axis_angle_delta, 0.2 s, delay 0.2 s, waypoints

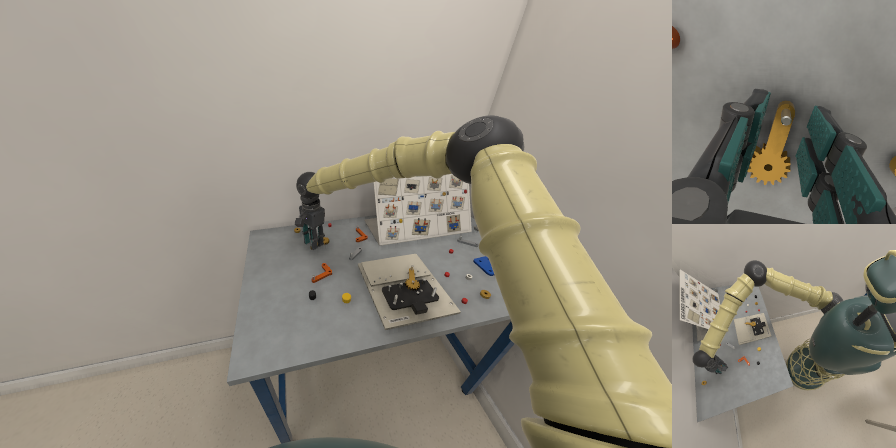R 812 114 35, 0 0 -100, 70 71 0, 36. Base. Camera 139 3 577, 82 3 -57, 4 -100 0

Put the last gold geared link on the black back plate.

position: 0.0 0.0 -1.2; rotation: 0.07 -0.25 0.96 0.1
base: 0.0 0.0 0.0
